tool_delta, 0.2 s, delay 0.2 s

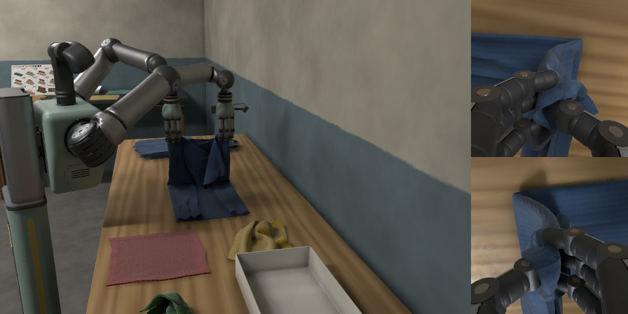R -45 445 1751, -1 100 -1, 21 0 -98, 1, tips 0 -5 142, 23 2 144, 0 13 147, -23 4 144. L -255 442 1716, -1 100 0, -21 -1 98, 0, tips 0 4 142, 23 -2 143, 0 -14 147, -23 -4 144. Base. Camera 674, 0 29 96, 100 0 0

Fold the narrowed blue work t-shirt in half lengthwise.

R500501500500500500499t500509495i500499499m500487495r500498499 L500498501500500500499t500491495i500499500m500511496r500501499 B500500500
